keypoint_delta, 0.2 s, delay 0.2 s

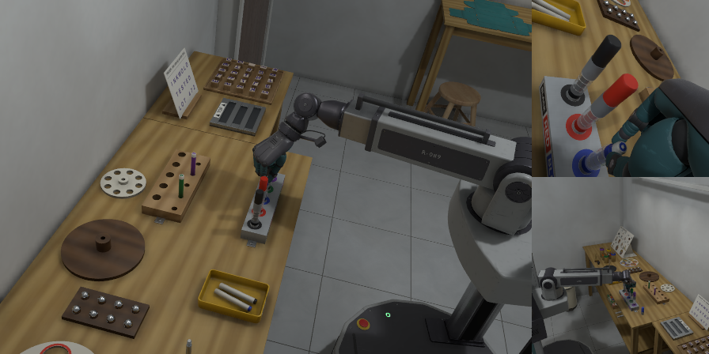R 123 917 1126, 0 100 0, -82 0 -57, 0, tips 13 40 121, 16 61 122, 7 32 70, -8 29 64, -17 31 56. Camera 1021, 8 62 78, 99 -13 0

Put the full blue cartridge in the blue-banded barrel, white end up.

R501509499500499501500500501t501499500i500501500m500500500r500501500l501500500
